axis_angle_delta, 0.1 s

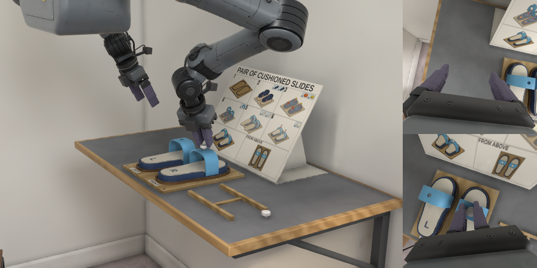R 358 -13 906, 43 25 -87, 51 -86 0, 19. L 350 330 963, 47 0 -88, 0 -100 0, 94. Base. Camera -494 -1353 1361, 51 82 -26, 85 -53 1

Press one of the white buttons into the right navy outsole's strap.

right position: 0.0 0.0 -0.5; rotation: 0.42 0.67 -0.62 0.2; gripper: 0.0
left position: 0.0 0.0 0.0
base: 0.0 0.0 0.0
